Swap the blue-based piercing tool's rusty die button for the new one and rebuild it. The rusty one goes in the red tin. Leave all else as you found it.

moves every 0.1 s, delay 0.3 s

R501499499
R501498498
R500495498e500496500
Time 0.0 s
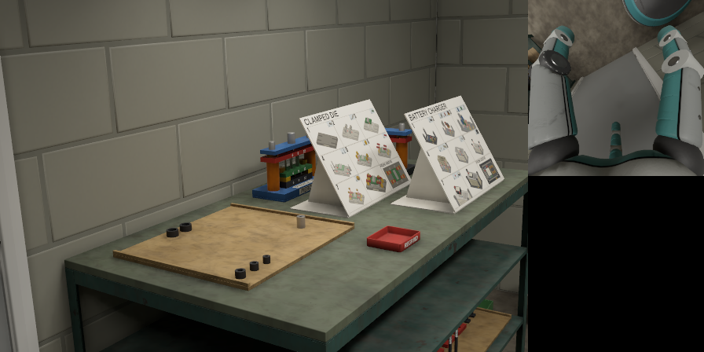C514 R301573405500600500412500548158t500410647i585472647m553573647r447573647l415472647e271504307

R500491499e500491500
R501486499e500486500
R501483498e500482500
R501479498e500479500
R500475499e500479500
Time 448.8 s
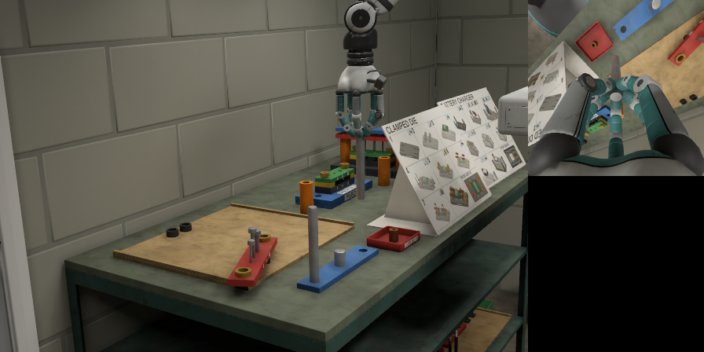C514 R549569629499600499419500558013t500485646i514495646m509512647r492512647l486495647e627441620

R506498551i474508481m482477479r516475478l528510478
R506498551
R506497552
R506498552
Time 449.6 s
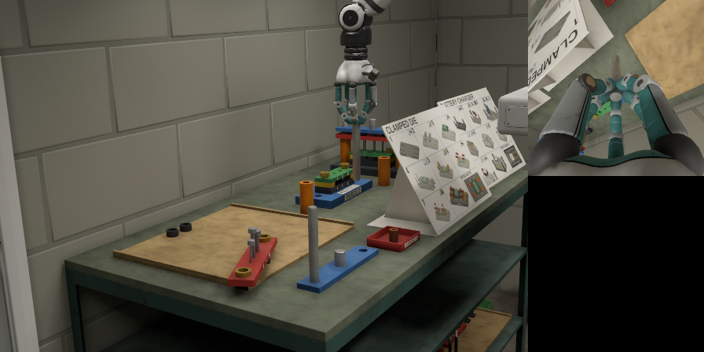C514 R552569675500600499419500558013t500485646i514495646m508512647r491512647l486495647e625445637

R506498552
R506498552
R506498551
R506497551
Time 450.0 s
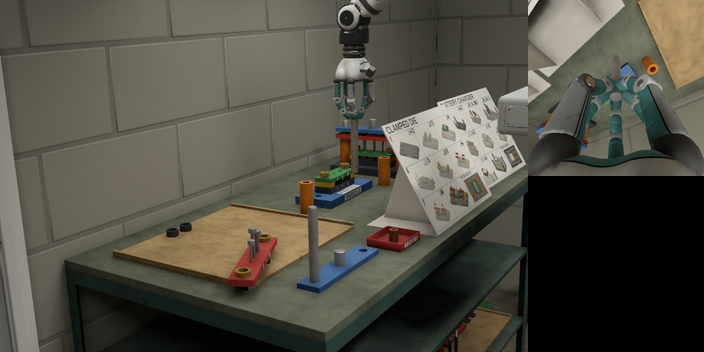C514 R554569697500600499419500558013t500485646i514495646m508512647r491512647l486495647e623450647

R506497551
R506498551
R506498551
R506499551
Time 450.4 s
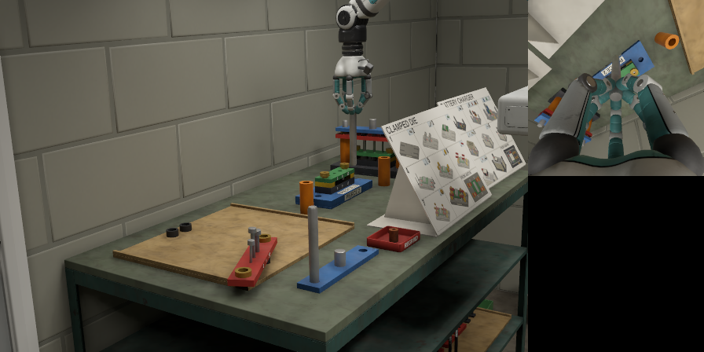C514 R556569720500600499419500558013t500485646i514495646m508512647r491512647l486495647e621457658

R506502550
R505507547
R504520538
R503532526
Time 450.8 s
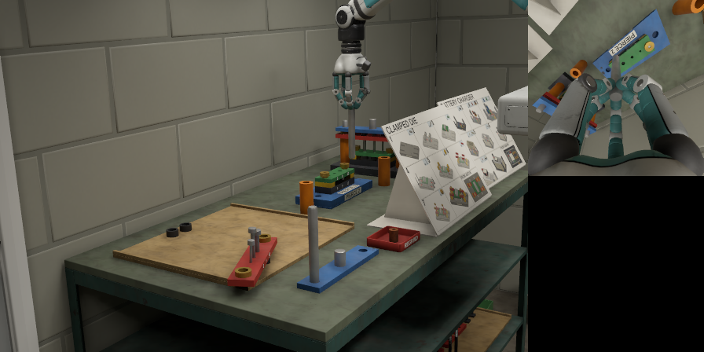C514 R558569743500600499419500558013t500485646i514495646m508512647r491512647l486495647e619469671

R502534513
R501529503
R501521499
R501513498
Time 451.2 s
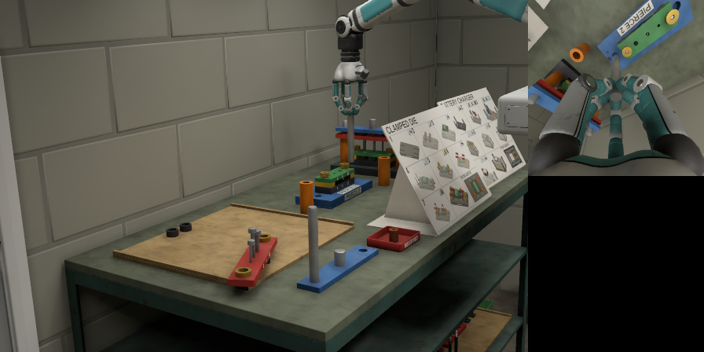C514 R559579760500600499419500558013t500485646i514495646m508512647r491512647l486495647e617486681

R500505498
R500500499
Ri475508482
hold
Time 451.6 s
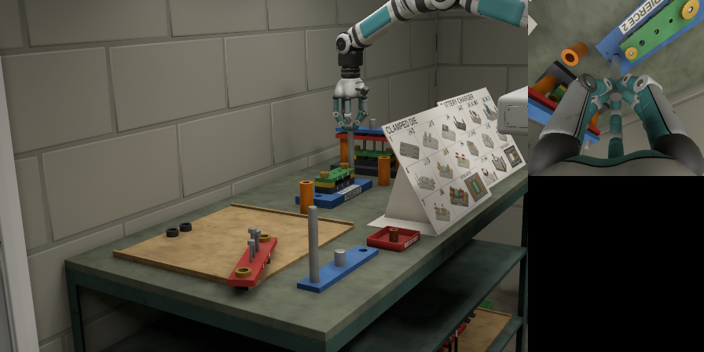C514 R559590761500600500419500558013t500485646i514495646m508512647r491512647l486495647e616492683

hold
hold
R501497498
hold
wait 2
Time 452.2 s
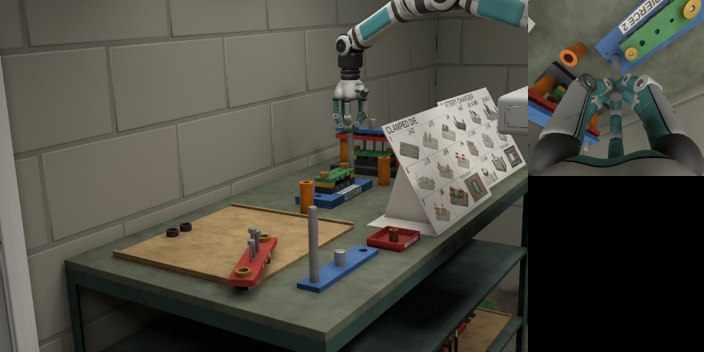C514 R559590761500600500419500558013t500485646i514495646m508512647r491512647l486495647e616492683

R500500498
R500502497501500500500
R500504498
R500503499501500500500
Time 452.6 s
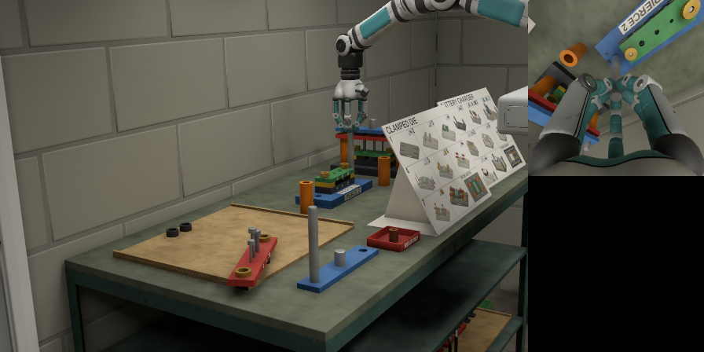C514 R559590761499600500419500558013t500485646i514495646m508512647r491512647l486495647e616492683

R501502499
hold
hold
R501497499
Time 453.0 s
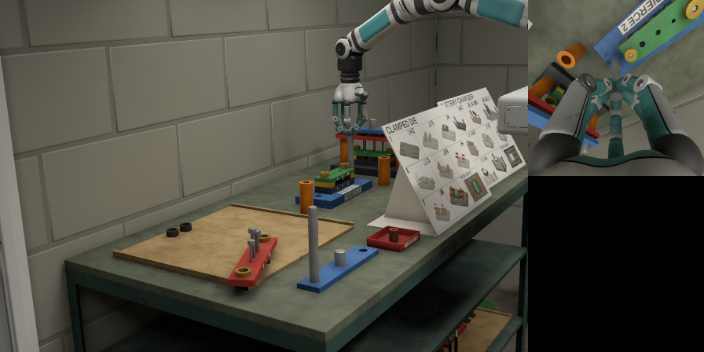C514 R559593761500600501419499558013t500485646i514495646m508512647r491512647l486495647e616493683

hold
R501502499
R501506499
R501508499
R501506499
R501503499m481477478r516474478l528511478
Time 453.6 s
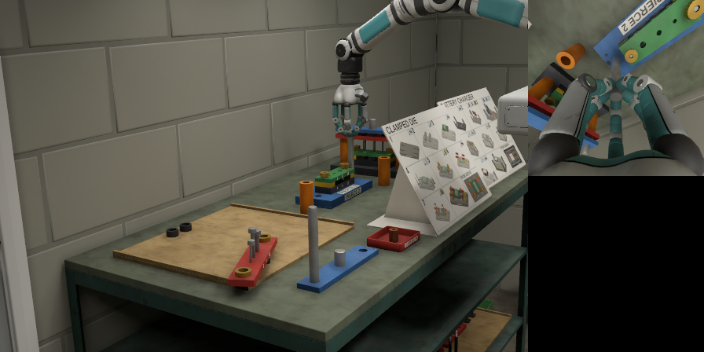C514 R559594761500600501419499558013t500485646i514495646m508512647r491512647l486495647e616493683

hold
hold
R501500499t500511494i487504492m490488490r509486490l516506490
Rt500501500i499500500m500499500r501500500l501500500
Rt500499500i501500500m501500500r500501500l499500500
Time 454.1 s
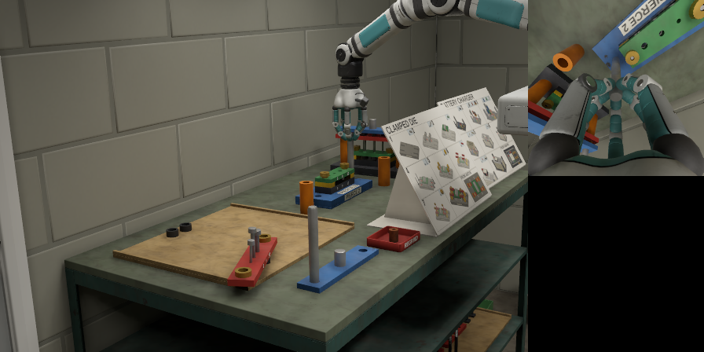C514 R559597761500600501419499558013t500485646i514495646m508512646r491512647l486496647e615495684

hold
Rt500499499i500500499m500500499r500500499l500500499
Ri501500499r500500499l500500499
Rt500495499i504498499m502504499r497503499l496498499
Rt500490500i509497500m505508499r494507499l491497499
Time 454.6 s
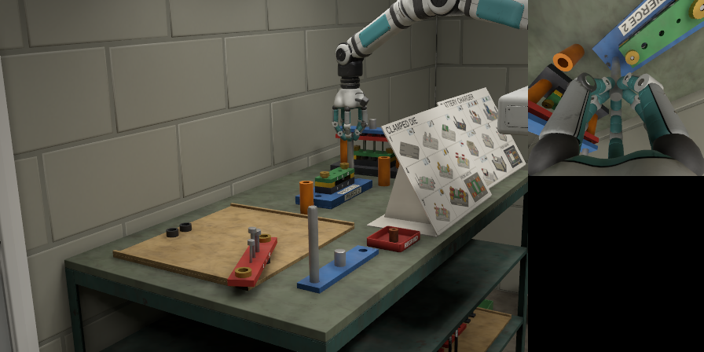C514 R559597761500600501419499558018t500483647i516495647m510513647r490514648l484495647e615495684

Rt500492501i508498501m505508500
Rt500497501i505499501m503504501r497504501l495498501
Rr499501501l499500501
hold
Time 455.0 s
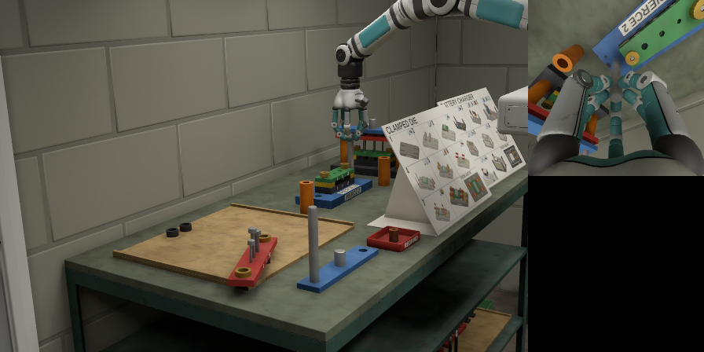C514 R559597761500600501419499558026t500478646i519493646m512516646r488516646l481494646e615495684

Rr501500500
hold
hold
hold
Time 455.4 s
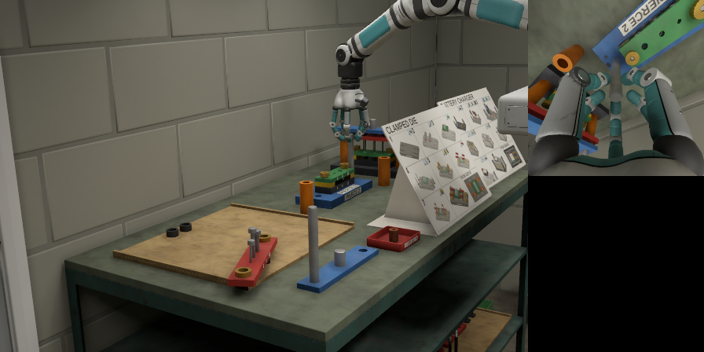C514 R559597761500600501419499558035t500475647i524492647m515521647r485520647l476492647e615495684

R501491499
R501483499
R500477499
R500475497
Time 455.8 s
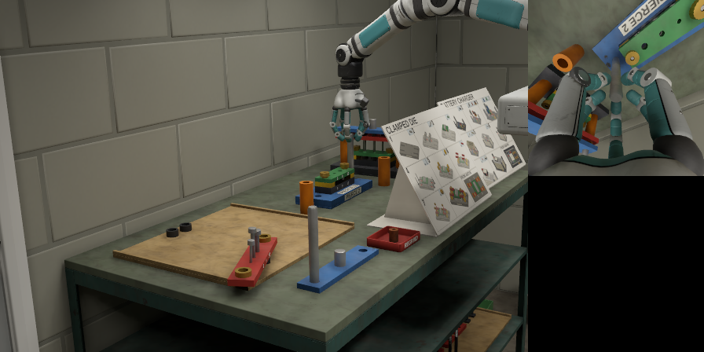C514 R559597761500600501419499558034t500475647i524492647m515521647r485521647l476492647e615495684

R499472489
R497472479
R493479466
R491489455
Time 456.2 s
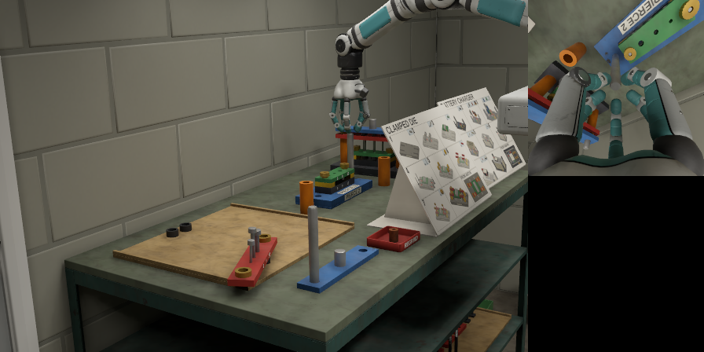C514 R559588760500600501419499558034t500475647i524492647m515521647r485521647l476492647e616490682

R489496449
R489498448
R490499449
R490498450
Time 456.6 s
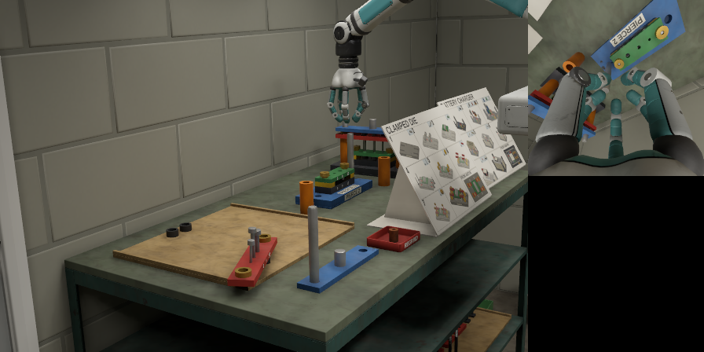C514 R556580747500600501419499558034t500475647i524492647m515521647r485521647l476492647e616476674

R490498450
R490498449
R490498449
R489498450
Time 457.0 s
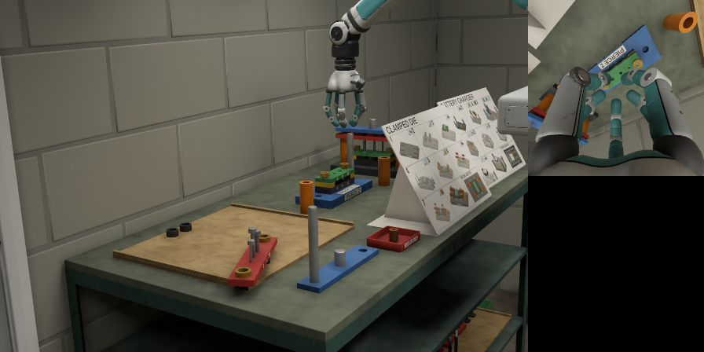C514 R551580724500600502419499558034t500475647i524492647m515521647r485521647l476492647e615465663

R490499450
R490499450
R490498450
R490498450
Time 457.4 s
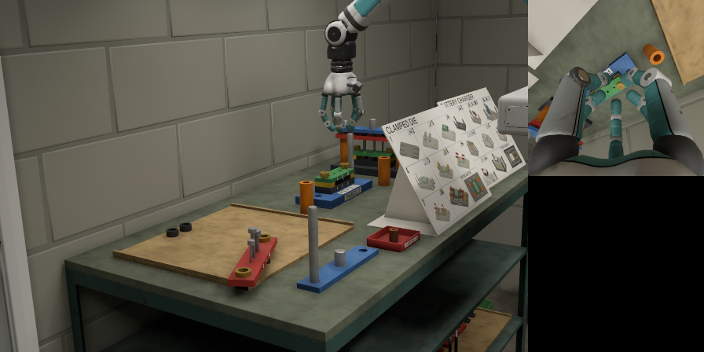C514 R546579702500600502419499558034t500475647i524492647m515521647r485521647l476492647e614458652

R490498450
R490498450
R490498451
R490498451
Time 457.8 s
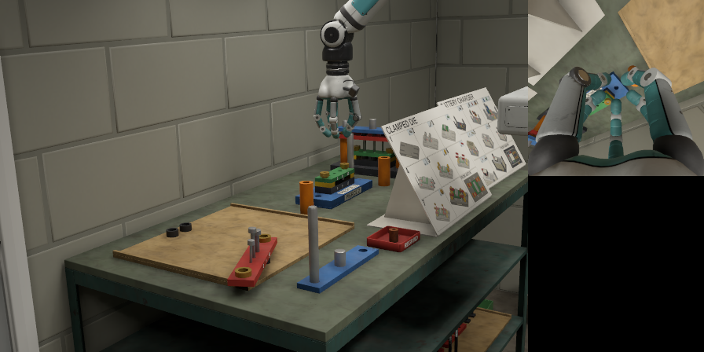C514 R541579680500600502419499558034t500475647i524492647m515521647r485521647l476492647e614454642

R490498450
R490498450
R490498450
R490498450
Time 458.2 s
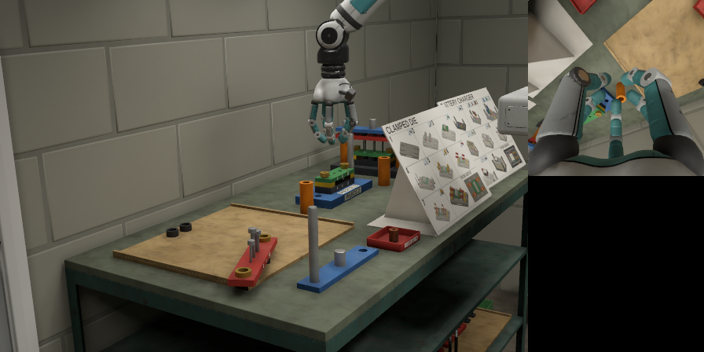C514 R536579658500600502419499558034t500475647i524492647m515521647r485521647l476492647e612452632

R490498450
R490498451
R490498451
R490499450
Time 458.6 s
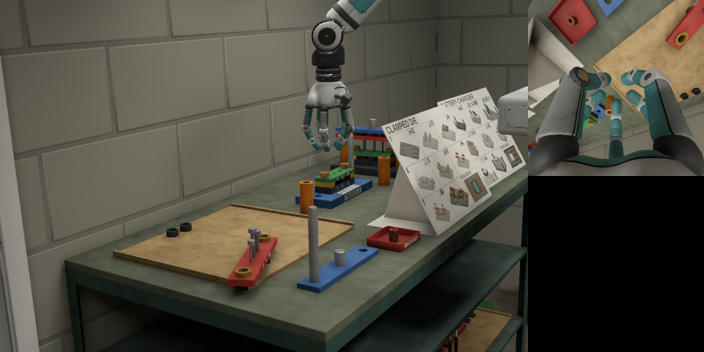C514 R531578635500600502419499558034t500475647i524492647m515521647r485521647l476492647e611452623

R491499450
R490498450499500501500
R490498450
R490498450499500500500
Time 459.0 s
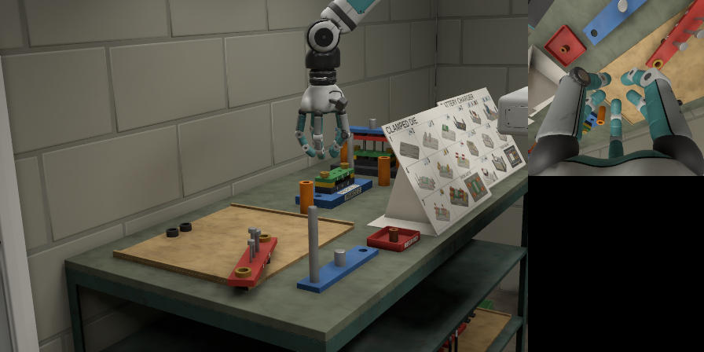C514 R526578613500600502419499558034t500475647i524492647m515521647r485521647l476492647e608453614

R490498451
R490499451
R491502452
R492506456
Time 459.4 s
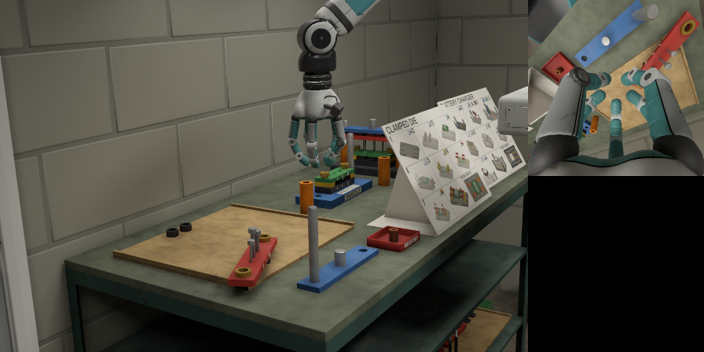C514 R521578591500600501419499558034t500475647i524492647m515521647r485521647l476492647e605457605

R494515469
R497523483
R500522494
R501515499
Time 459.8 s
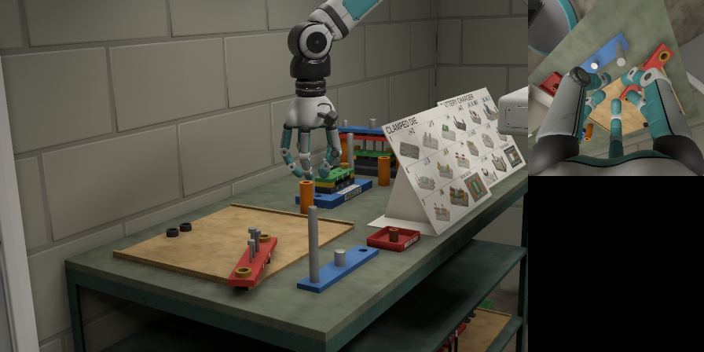C514 R517579570500600501419499558034t500475647i524492647m515521647r485521647l476492647e601464595

R502507500
hold
hold
hold
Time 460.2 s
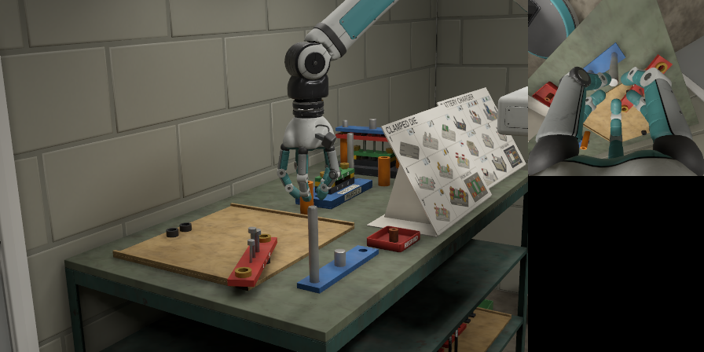C514 R515588565500600501419499558034t500475647i524492647m515521647r485521647l476493647e597469592

hold
hold
R502499502
hold
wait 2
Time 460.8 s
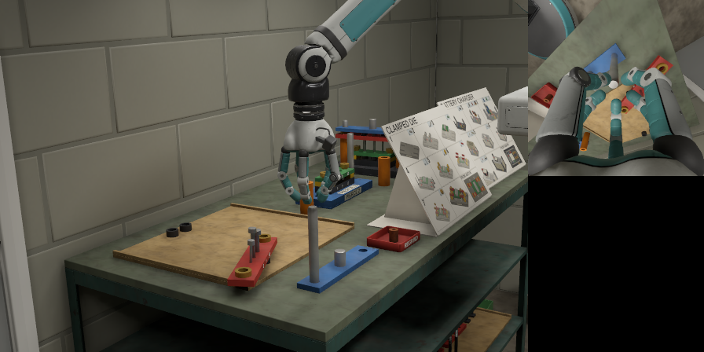C514 R516589565500600501419499558034t500475647i524492647m515521647r485521647l476493647e597469592

R503504502
R504510503499500500500
R503513502
R502514501
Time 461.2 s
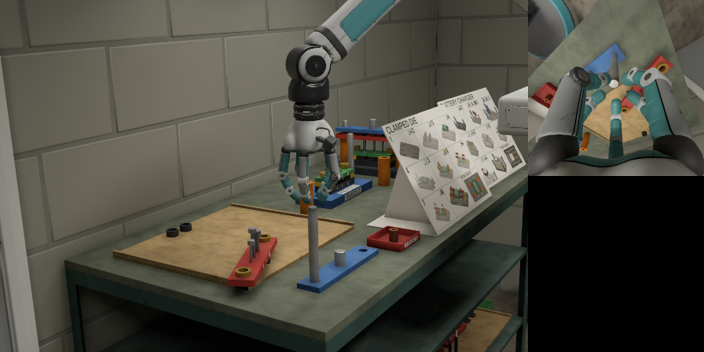C514 R516589566500600501419499558034t500475647i524492647m515521647r485521647l476493647e597469593

R502513500
R502511500
R502505500
R502501501
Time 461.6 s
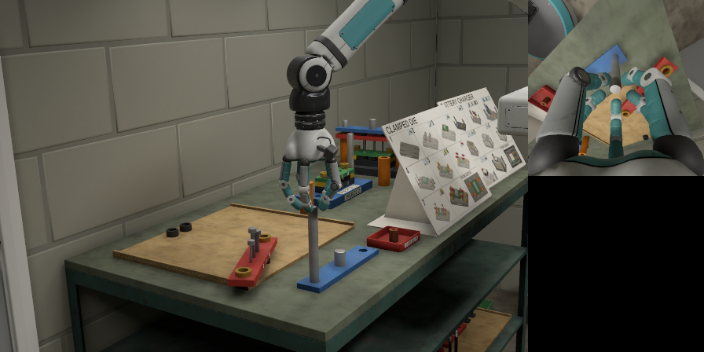C514 R516594566500600500419500558034t500475647i524492647m515521647r485521647l476493647e595472592

hold
hold
Rt500502500i498500500m499498500r501498500l502500500
Rt500506500i495501500m497495500r503495500l506502500
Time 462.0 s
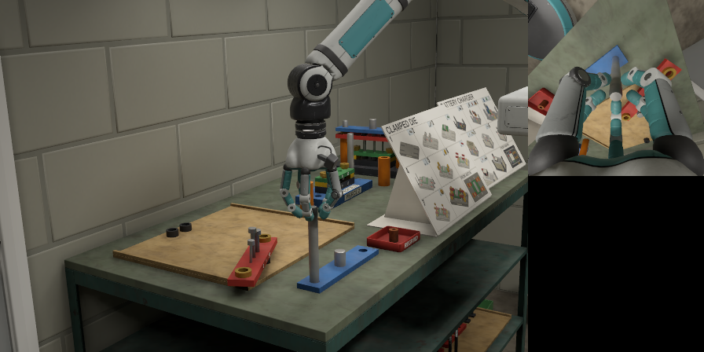C514 R516598566500600500419500558034t500475647i524492647m515521647r485521647l476493647e594473592

Rt500509500i492502500m495493500r505492500l509503500
Rt500510500i490503500m494491500r506491500l510503500
Rt500506500i495502500m496495500r504495500l506502500
Rt500500499i494502499m498497499r501499499l505502499
Rt500506496i493503496m495493495r506493495l508503495
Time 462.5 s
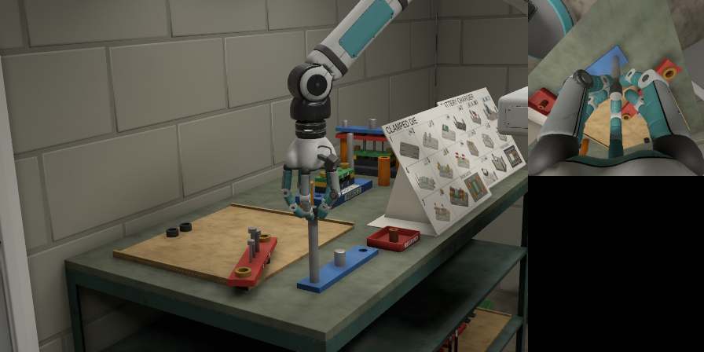C514 R516598567500600500419500558025t500481647i520493647m512517647r488517647l481494647e594473592

Rt500514492i483506489m488484488r512483488l519506488
Rt500521488i474509481m483476480r518476480l527509480
Rt500521487i473509479m481475478r518475478l529509478
hold
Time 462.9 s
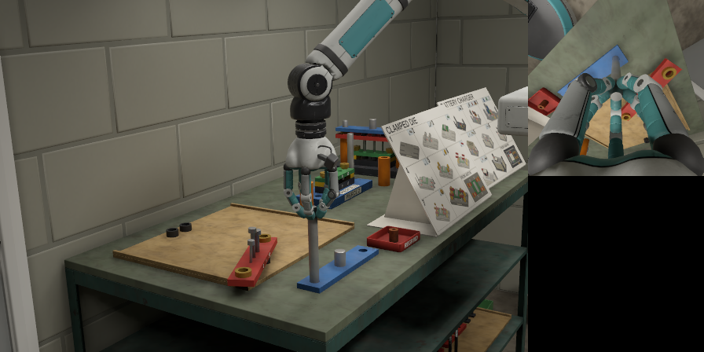C514 R516598567500600500419500558017t500484647i515495647m510513648r490513647l485495648e594473592

Rl528509479
Ri474509480
hold
hold
R501490500
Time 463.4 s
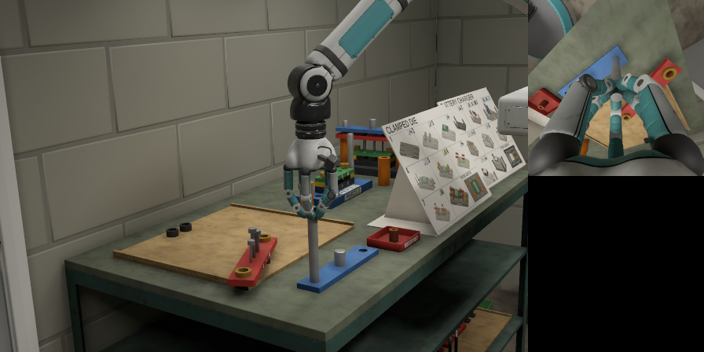C514 R516598567500600500419500558014t500486646i514495646m509512647r491512647l486496647e594473592

R501482500
R502471500
R502462501
R502454503
R502452509
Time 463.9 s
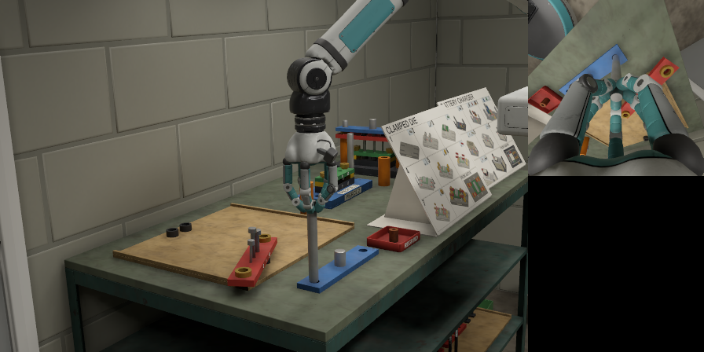C514 R516594567500600500419500558014t500486646i514495646m509512647r491512647l486496647e595472593

R504459523
R505469537
R506482546
R506492550
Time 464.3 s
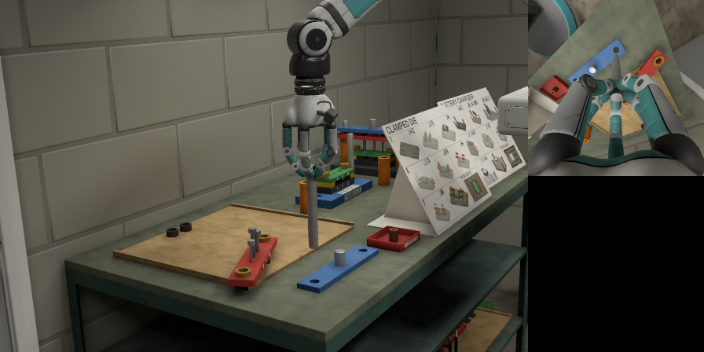C514 R517575569499600500419500558014t500486646i514495646m509512647r491512647l486496647e602463595

R506498551
R506498551
R507498551
R507498551
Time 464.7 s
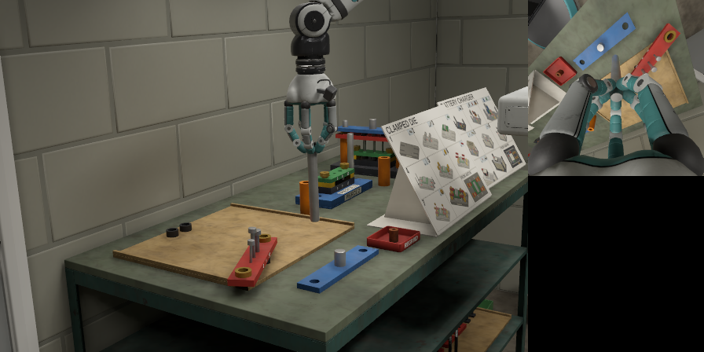C514 R518569590500600499419500558014t500486646i514495646m509512647r491512647l486496647e606456604

R507498552
R506497552m480476478
R506497551
R507498551
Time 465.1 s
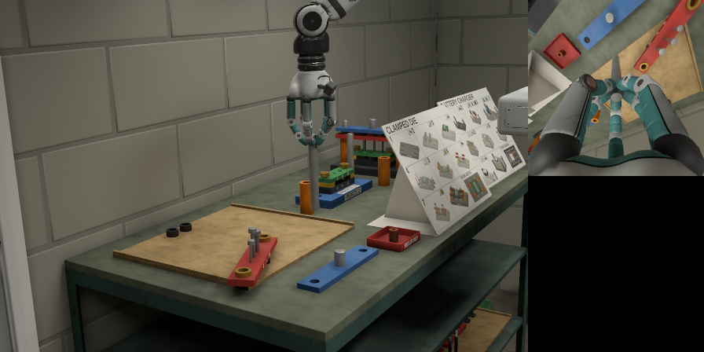C514 R520569612500600499419500558014t500486646i514495646m509512647r491512647l486496647e608453613

R507498551
R507498551
R506497551
R506497551
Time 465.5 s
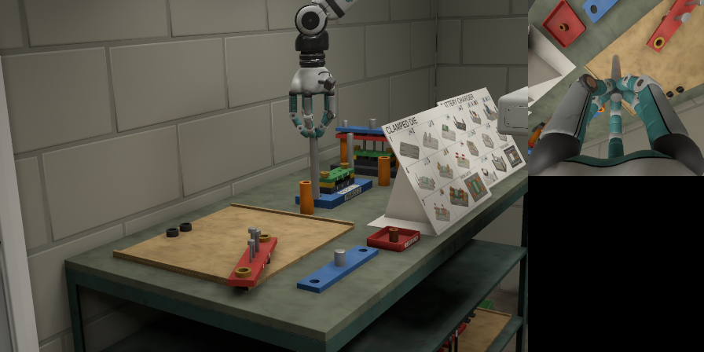C514 R522569635500600499419500558014t500486646i514495646m509512647r491512647l486496647e609453622

R507498551
R507498551
R507497552
R506497552
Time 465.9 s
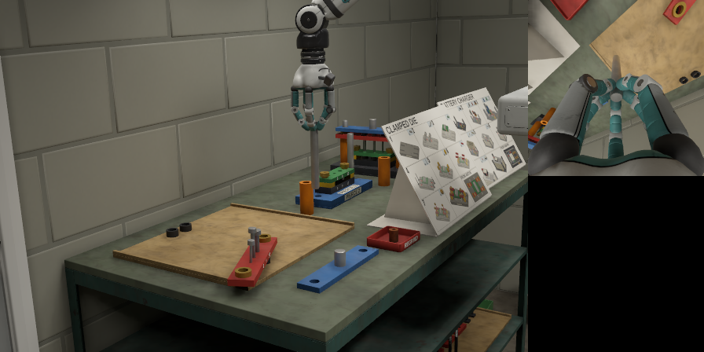C514 R524569657500600499419500558014t500486646i514495646m509512647r491512647l486496647e609454631

R507498551
R507498551
R506498551
R506498551
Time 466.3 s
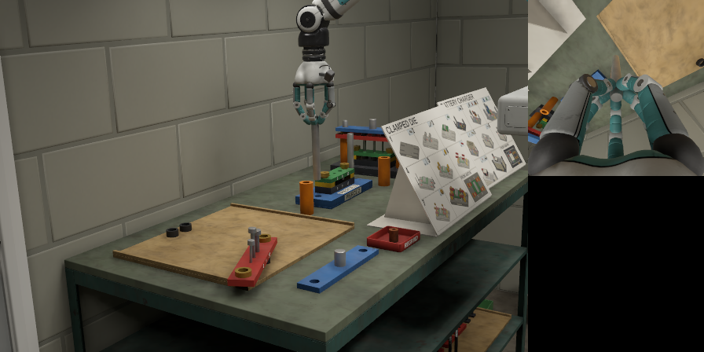C514 R526569680500600499419500558014t500486646i514495646m509512647r491512647l486496647e609458641

R507502550
R507508548
R505520538
R503531526
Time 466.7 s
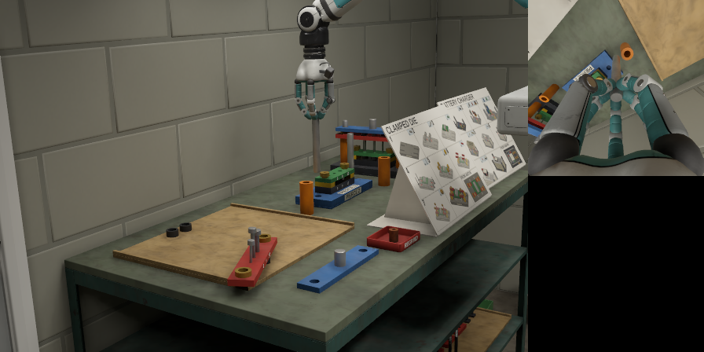C514 R528569702500600499419500558014t500486646i514495646m509512647r491512647l486496647e608464651

R502534512i474508481m480476477r519476478
R502529503
R502521499
R502514499
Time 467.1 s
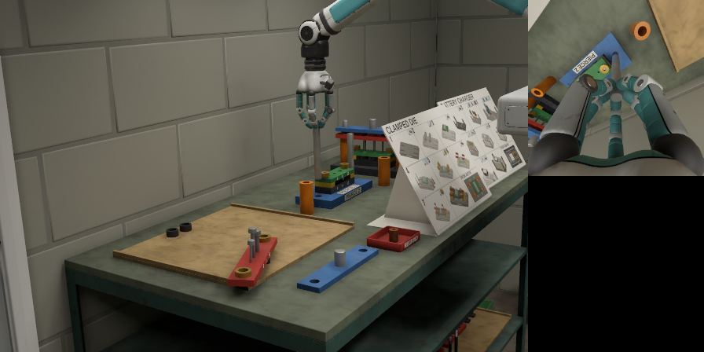C514 R530581717500600499419501558014t500486646i514495646m509512647r491512647l486496647e605474661

R502506500
hold
hold
hold
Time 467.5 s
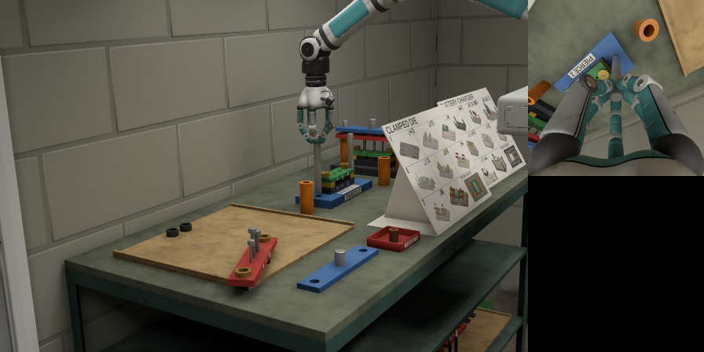C514 R530590717500600500419500558014t500486646i514495646m509512647r491512647l486496647e603480663

hold
hold
R501500499501499501500
R501501499
R501500499
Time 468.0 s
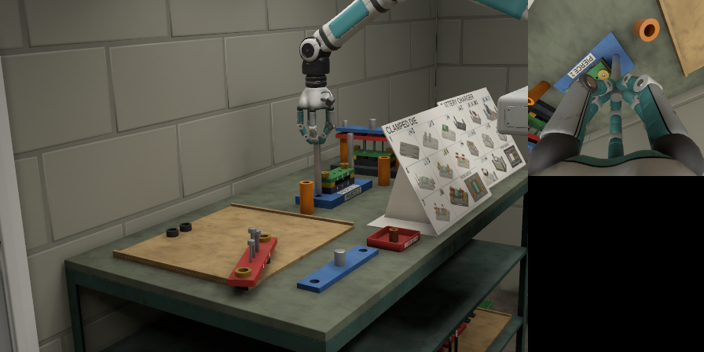C514 R530590717500600500419500558014t500486646i514495646m509512647r491512647l486496647e603480663

hold
hold
hold
R501499500501500500500
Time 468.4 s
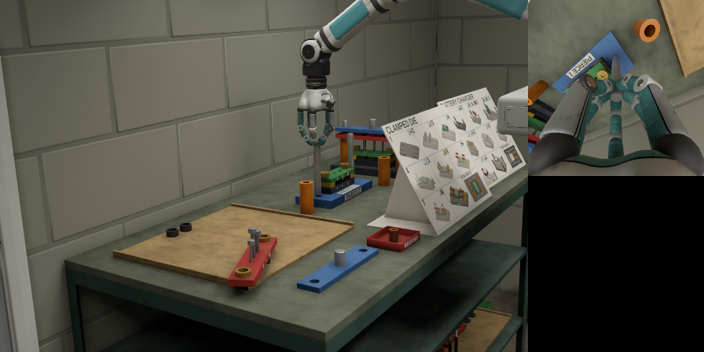C514 R530591717499600501418499558014t500486646i514495646m509512647r491512647l486496647e603480663

R502500501
R502502500
R502502500
R501501500
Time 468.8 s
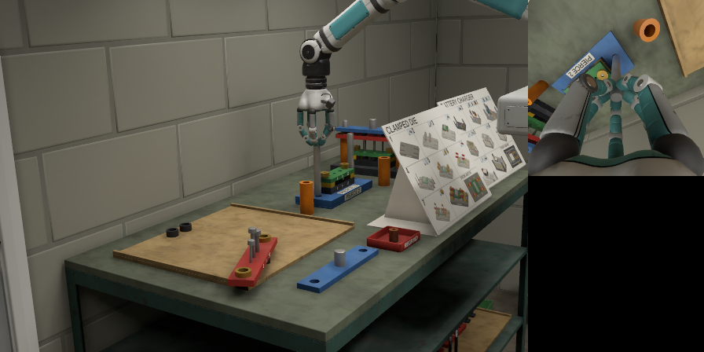C514 R530591717499600501418499558014t500486646i514495646m509512647r491512647l486496647e603480663

hold
hold
hold
R502502500
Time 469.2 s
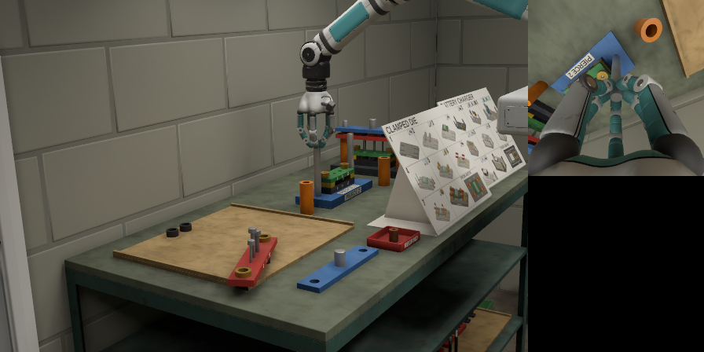C514 R530593717499600501418499558014t500486646i514495646m509512647r491512647l486496647e602480663

R502506500
R502508500
R501507500
R501503500
hold
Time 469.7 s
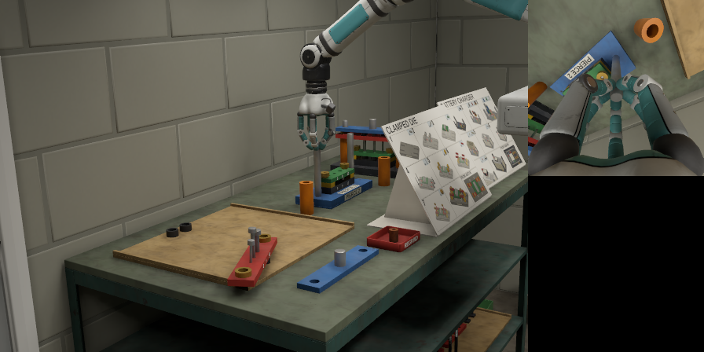C514 R530595717499600501418499558014t500486646i514495646m509512647r491512647l486496647e602481663

R502500500
hold
R501498500
hold
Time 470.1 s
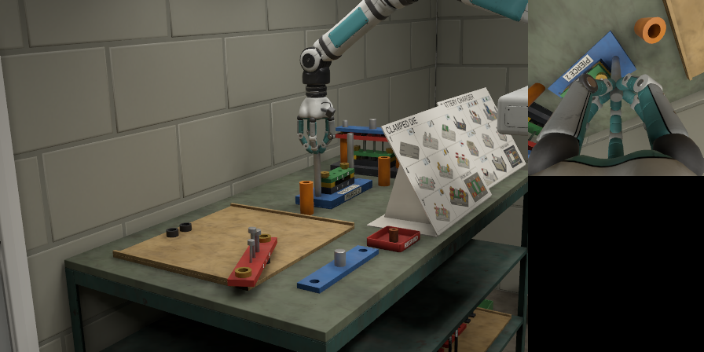C514 R530597717499600501418498558014t500486646i514495646m509512647r491512647l486496647e601483663

hold
hold
Rt500519488i475508482m479477477l528510478
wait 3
Rt500518489i476508483m480477479r519477480l527509480
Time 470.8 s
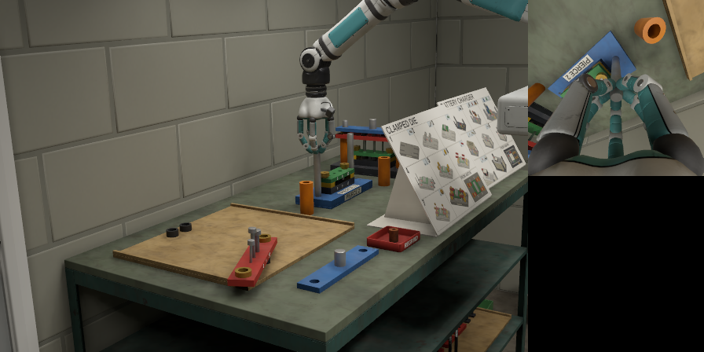C514 R530597717499600501418499558014t500486646i514495646m509513647r491512647l486496647e601483663

Rt500509495i488504493m489488491r510488492l514505492
Rt500499500i499500500m499500500r500499500l501500500
Ri501500500m500501500r499500500l499500500
Rr500500499
R502500500t500500499i500500499m500500499r500500499l500500499
Rt500499499i501500499m500501499r500501499l499500499
Rt500495499i505498499m503504499r497504499l495498499
R501499500t500490500i509497500m505507499r495508499l491497499
Rt500492501i507498501m504506500r496506500
